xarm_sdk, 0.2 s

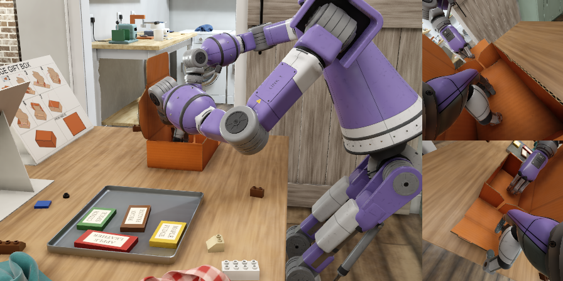R 463 -226 826, -4 -36 -93, 8 93 -36, 28, tips 16 17 107, 16 76 107, 6 43 74, -10 40 66. L 466 39 800, 0 5 -100, 5 100 5, 46, tips 15 -15 124, 21 -75 126, 3 -78 126, -12 -78 121. Base. Camera 164 1384 1248, 15 -95 -29, -99 -16 1
right.set_servo_cartesian([462.7, -226.0, 826.3, -158.7, -0.1, 174.8])
right.set_gripper_position(244)
right.move_thumb(16.3, 17.2, 106.9)
right.move_index(16.2, 76.2, 107.2)
right.move_middle(6.1, 43.3, 74.0)
right.move_ring(-9.8, 40.2, 66.0)
left.set_servo_cartesian([466.3, 39.5, 799.6, 177.1, 0.1, 177.2])
left.set_gripper_position(408)
left.move_thumb(14.9, -15.3, 124.0)
left.move_index(21.1, -74.9, 126.1)
left.move_middle(3.4, -77.9, 125.7)
left.move_ring(-12.4, -78.3, 121.4)
base.move(0.0, 0.0, 0.0)

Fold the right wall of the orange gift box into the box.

right.set_servo_cartesian([462.9, -206.7, 832.1, -151.6, 0.0, 175.3])
right.set_gripper_position(110)
right.move_thumb(16.0, 21.6, 104.2)
right.move_index(16.2, 75.7, 107.4)
right.move_middle(6.1, 43.4, 74.1)
right.move_ring(-9.8, 40.2, 66.1)
left.set_servo_cartesian([465.4, 40.9, 790.8, 176.1, 0.0, 177.1])
left.set_gripper_position(459)
left.move_thumb(14.7, -15.6, 124.0)
left.move_index(21.1, -86.9, 126.1)
left.move_middle(3.3, -77.9, 125.9)
left.move_ring(-12.9, -78.3, 121.4)
base.move(0.0, 0.1, 0.0)
